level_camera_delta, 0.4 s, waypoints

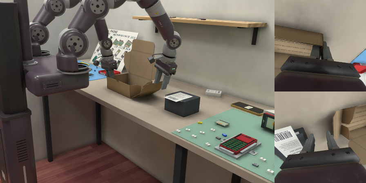R 119 345 1216, -18 96 23, -60 -29 74, 40. L -143 412 1497, 12 99 9, -61 0 79, 13. Base. Camera 1306, 1 30 95, 100 -2 0

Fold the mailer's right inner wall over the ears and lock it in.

R481516522500501500530 L499508499499500501496 B500500500
